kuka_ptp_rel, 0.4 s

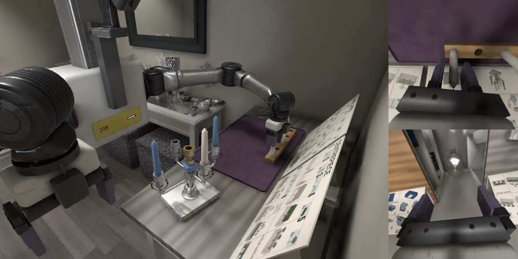R joints 111 57 -87 97 -75 108 -136, 500 -340 332, 0 0 -100, 0 100 0, 94. L joints 92 59 -98 88 -89 84 -160, 558 405 107, 0 0 -100, 17 99 0, 35. Torso joints 354. Base. Camera 779 -399 593, -55 68 -48, 79 62 -2

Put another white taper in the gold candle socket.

L: PTP_REL {A1 -0.08, A2 -0.02, A3 -0.03, A4 0.01, A5 -0.01, A6 -0.04, A7 0.03}
L: GRIP(13.1)
